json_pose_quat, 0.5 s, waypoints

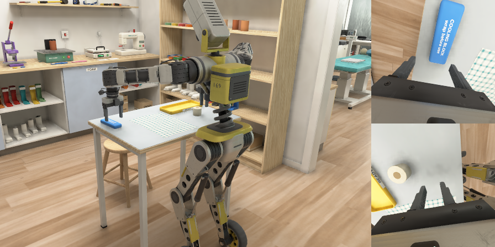R 299 -204 106, 0 0 -100, -100 1 0, 35. L 509 301 68, -1 0 -100, 8 -100 0, 85. Base. Camera -1000 1110 651, 70 -63 -34, -66 -75 3
{"right": {"position": [0.299, -0.204, 0.106], "rotation": [0.001, 0.703, -0.711, -0.002], "gripper": 0.035}, "left": {"position": [0.509, 0.301, 0.068], "rotation": [0.001, 0.999, 0.040, -0.004], "gripper": 0.085}, "base": [0.000, 0.000, 0.000]}

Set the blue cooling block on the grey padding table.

{"right": {"rotation": [0.001, 0.704, -0.710, -0.002]}, "left": {"position": [0.530, 0.298, 0.068], "rotation": [0.000, 0.999, 0.039, -0.003]}, "base": [0.000, 0.000, 0.001]}
